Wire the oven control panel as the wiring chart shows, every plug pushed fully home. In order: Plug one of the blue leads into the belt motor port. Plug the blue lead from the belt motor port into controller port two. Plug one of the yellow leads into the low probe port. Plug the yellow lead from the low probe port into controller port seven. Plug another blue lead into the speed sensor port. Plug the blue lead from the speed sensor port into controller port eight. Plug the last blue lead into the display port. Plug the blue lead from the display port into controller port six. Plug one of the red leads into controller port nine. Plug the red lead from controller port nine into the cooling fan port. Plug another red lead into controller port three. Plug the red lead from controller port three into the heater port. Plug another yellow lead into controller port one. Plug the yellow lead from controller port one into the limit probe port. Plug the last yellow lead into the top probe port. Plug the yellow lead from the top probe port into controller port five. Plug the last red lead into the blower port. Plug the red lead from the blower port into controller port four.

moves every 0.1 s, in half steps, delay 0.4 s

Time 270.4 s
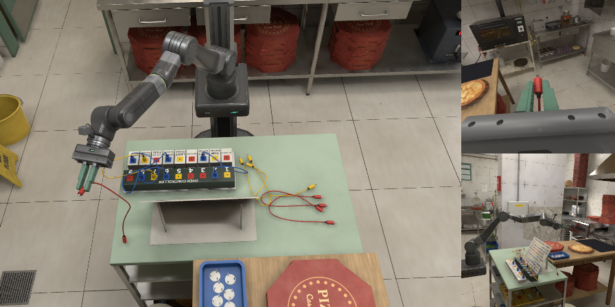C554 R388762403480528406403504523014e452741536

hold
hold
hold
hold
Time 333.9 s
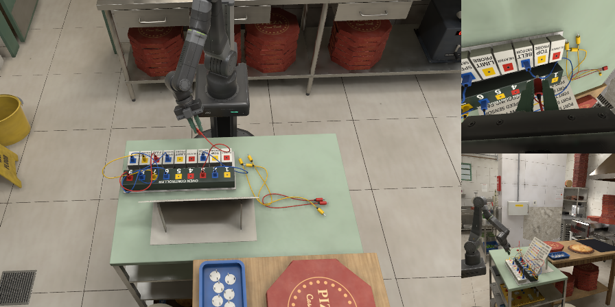C554 R460841519533584458594470514014e474712585

R488550486492492523500
R494546494497494515500
R497542499502496508500
R498526501
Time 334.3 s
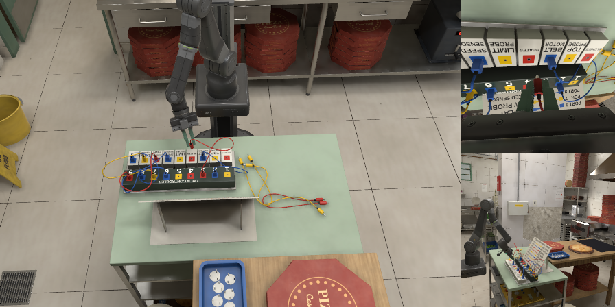C554 R453854511522582447596490526014e464718571

R500508500
hold
hold
hold
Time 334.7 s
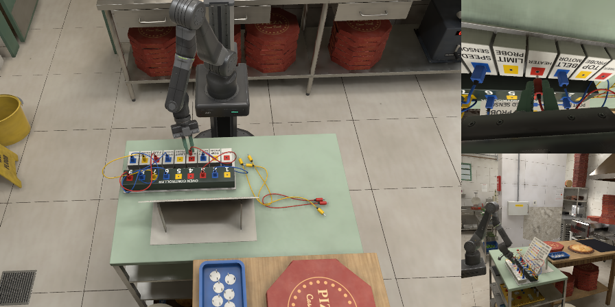C554 R451863510517583447595500530014e458723561

hold
R503498501
hold
R503500501
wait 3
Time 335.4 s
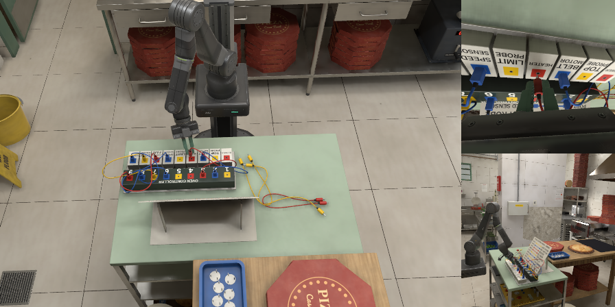C554 R451863509517583447596500530014e458724560

R503500498
R503502494
R503504494
R502506496
R502506499
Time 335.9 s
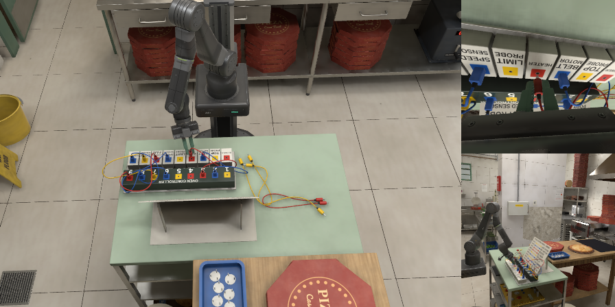C554 R451864509517583447595500530014e458724560

R503508501
R501508502
R501510502
R501512502
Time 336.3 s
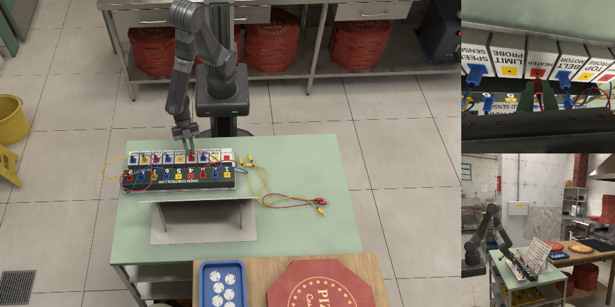C554 R452865508517583447595500530014e458724558

R501514502
R501514502
R500518500
R501522502
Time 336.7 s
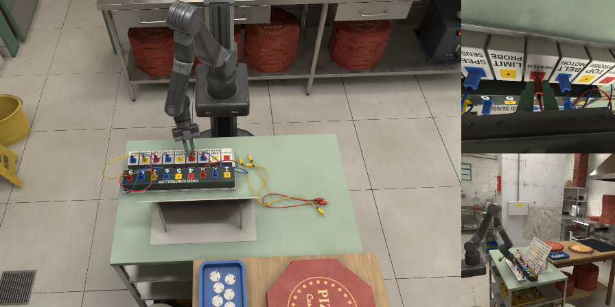C554 R452866508517583447595500530014e456726556

R501520502
R500500500503500501500
hold
hold
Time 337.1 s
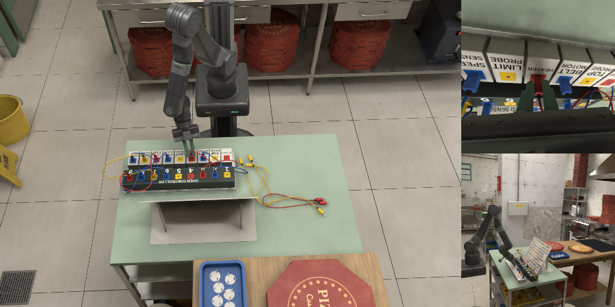C554 R452868508517582446595500530014e454727555

hold
hold
hold
R503500501501500502511
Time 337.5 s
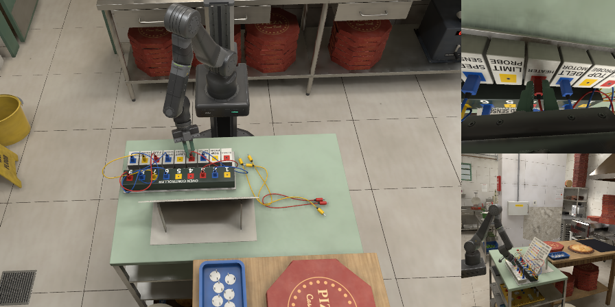C554 R452868508517583447595499530014e454727555

hold
hold
hold
hold
hold
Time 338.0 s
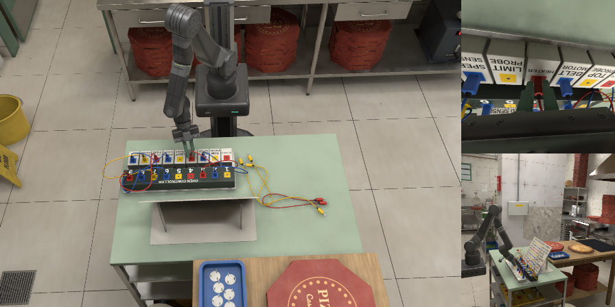C554 R452868508517583447595500530014e455727555

R498490505498500501500
R494470515495504503500
R492448523491506505500
R490428524488506507500
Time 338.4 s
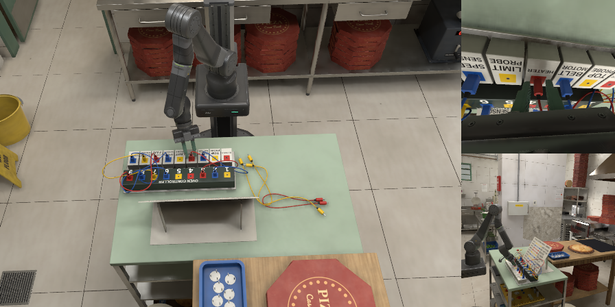C554 R452868508517583447595500530025e455727555

R489414522483506510500
R487398517477506513500
R487384510474510508500
R489372501474516494500
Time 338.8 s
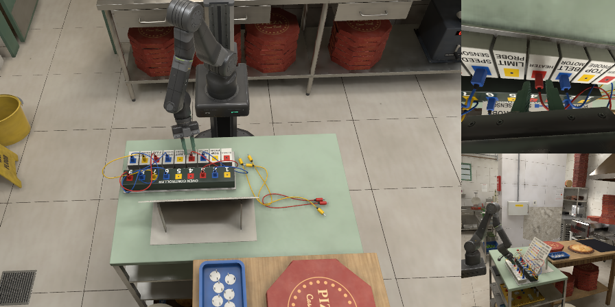C554 R451863510514582444596503528025e457723561

R492368493474520483500
R500366484476520474500
R514370476480516468500
R535378469485510465500
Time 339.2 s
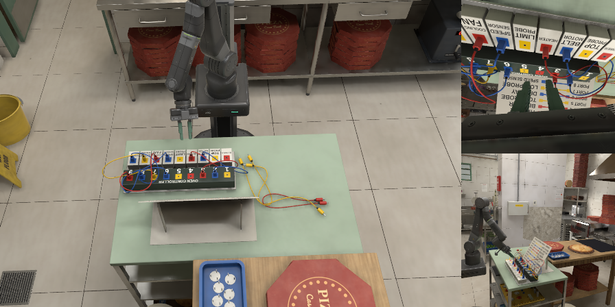C554 R448841514505573431597513521025e470713585

R557392459492504461500
R583414451502498455500
R603438446512494452500
R615462444521494451500
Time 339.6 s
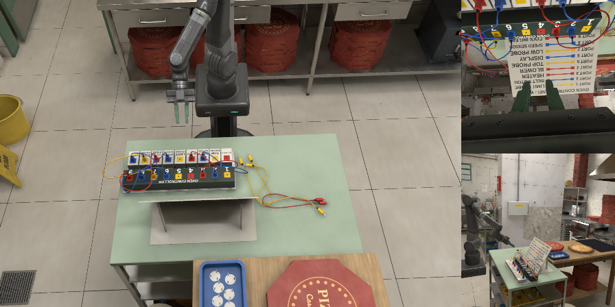C554 R449810510507557418600495505025e489710613

R621484445529496449500
R622500447537500452500
R623510449541504454500
R624520451543508458500
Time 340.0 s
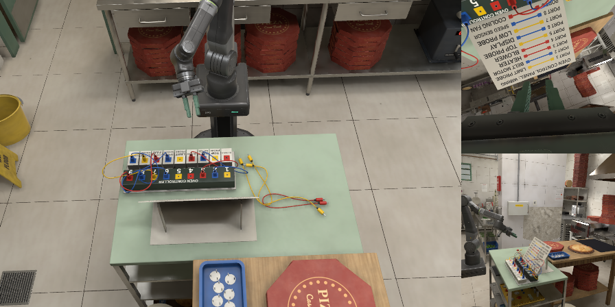C554 R467793500526555421593464505025e487711617

R622528452545514461500
R618536452547520464500
R616542453548524466500
R612550455547528469500
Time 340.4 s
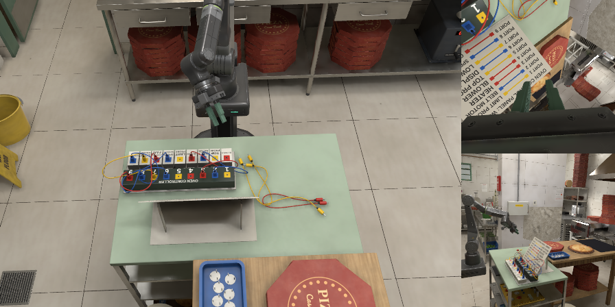C554 R490792489543561434577437493025e484710608

R611556456545532470500
R607562458543536471500
R604568460543540474500
R599574460541544475500
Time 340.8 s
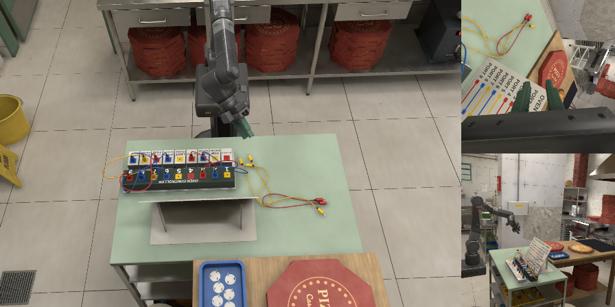C554 R515799479553568449555427460025e486711590

R596578462538546474500
R592584464535548473500
R588588464534552471500
R584592466532554471500
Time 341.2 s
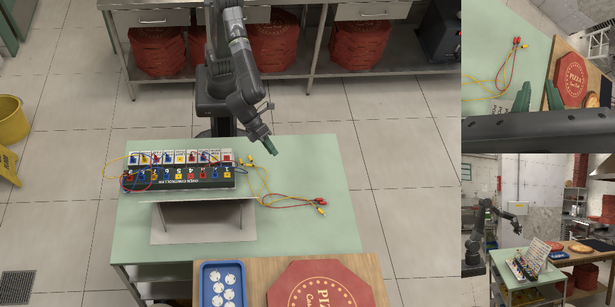C554 R538811469555572458526437427025e495716571

R578596467527552471500
R571594471524550470500
R560590473521548472500
R552584478517544477500
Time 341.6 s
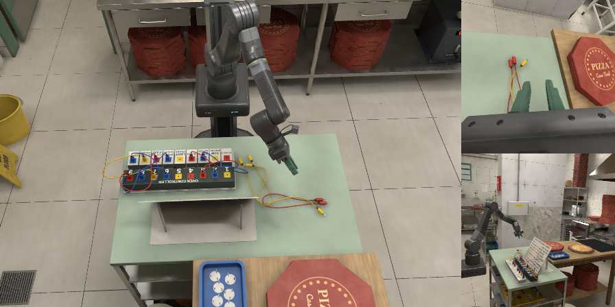C554 R559829460555572458486459410025e508726555

R544580480513540479500
R534572483510534481500
R525564488507526484500
R517554493507516492500
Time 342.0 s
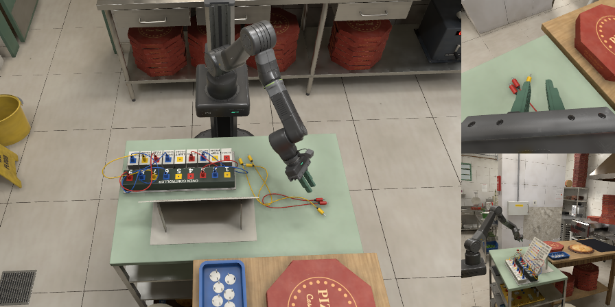C554 R575848453553569451447483417025e521738543

R510542497503508498500
R503522501
hold
hold
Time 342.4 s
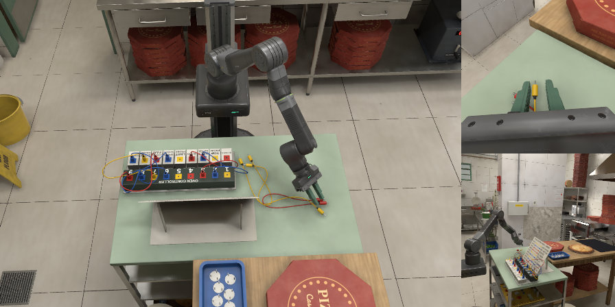C554 R584863449550567444427498432025e531750536

hold
hold
hold
R495498503
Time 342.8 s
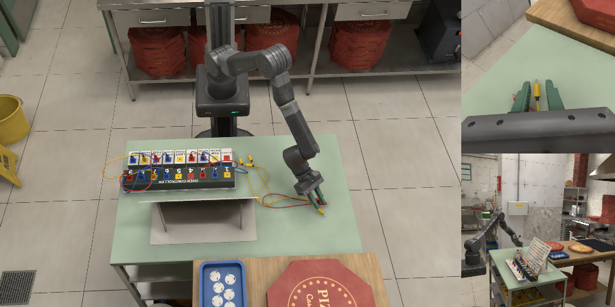C554 R585869449548567444424499435025e534754534

R494498501
hold
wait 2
R502508499501502497500
R504520495501504497500
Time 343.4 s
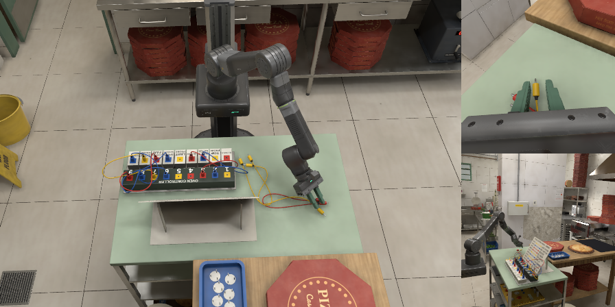C554 R585869449548567444424499435025e533754534

R506528494500504500500
R505530497
R502528499
R499522498
R498516501
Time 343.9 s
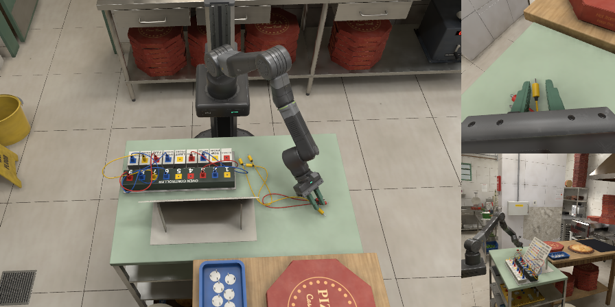C554 R585872448548567443423501436025e534756532

R498508504
R497504502500500500475
hold
hold
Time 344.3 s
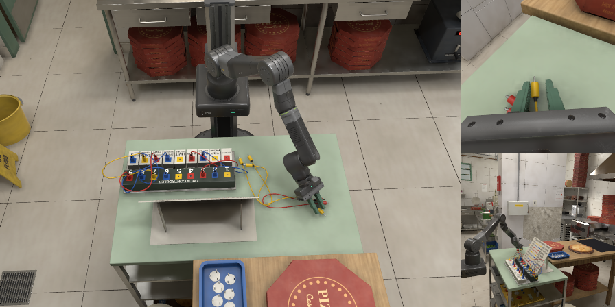C554 R586878447547567443423500436025e536761530

hold
hold
hold
hold
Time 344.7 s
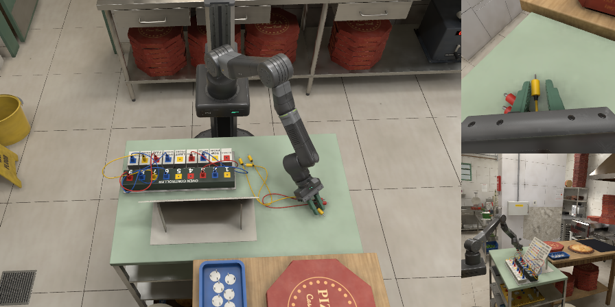C554 R586879447547567443423500436025e536762529

hold
R499484503501500497500
R499468503502498496500
R499456503502494495500
R499452503502494495500
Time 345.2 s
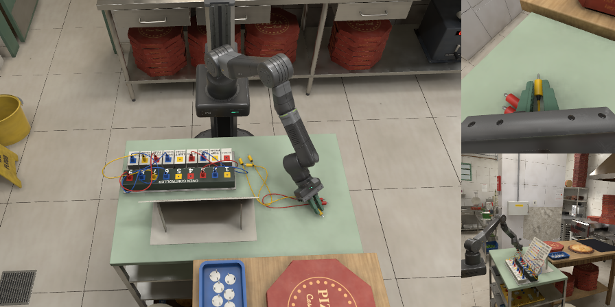C554 R586879447547567443423500436014e536762529

R499442503503494494500
R500436504503492494500
R499428503502492492500
R498426504502492492500
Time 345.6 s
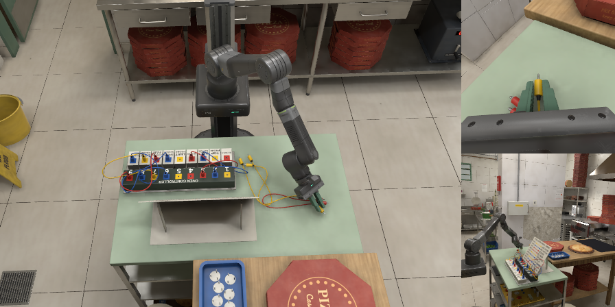C554 R586873447550566445424503435014e534758530

R498424504501492493500
R498424504501492493500
R496424505501492493500
R494424506501492493500
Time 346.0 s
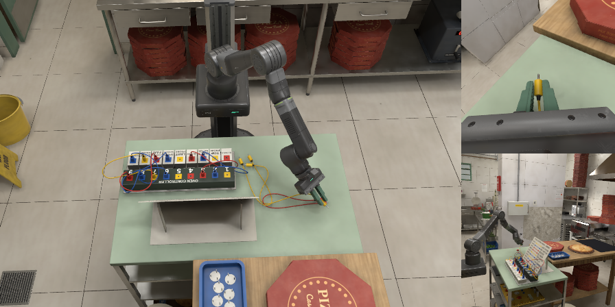C554 R587859447557565449428508431014e529751534

R494424506499492494500
R492424507499494494500
R490424506499494494500
R490424506499492494500
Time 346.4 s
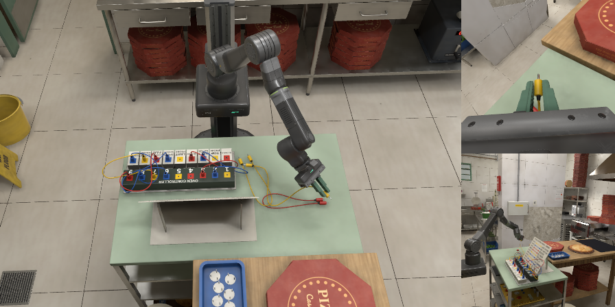C554 R586843448563562453433512427014e523743539

R491426508497492495500
R489426509497492495500
R487426510497492495500
R486426508497494495500
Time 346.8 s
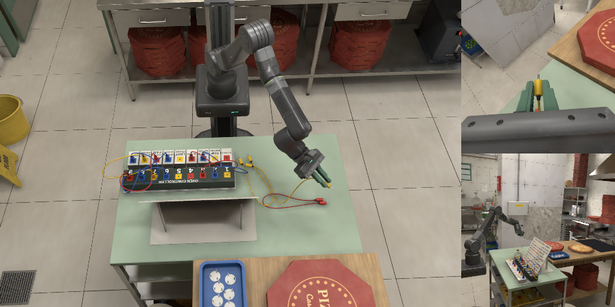C554 R585827449568559456437514423014e518736544

R486426508497494495500
R484424509497494495500
R483426510495494496500
R483426510496494498500
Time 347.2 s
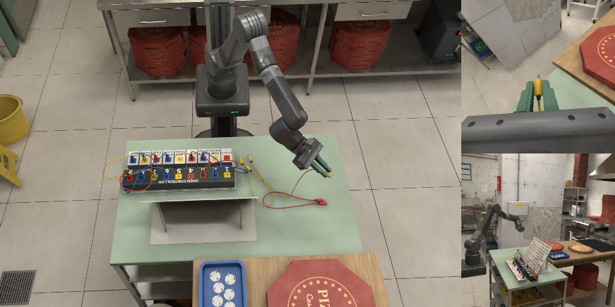C554 R583812451572555458442515420014e513730550

R483426510496494498500
R481428511494494497500
R479428512494496497500
R479428512494496497500
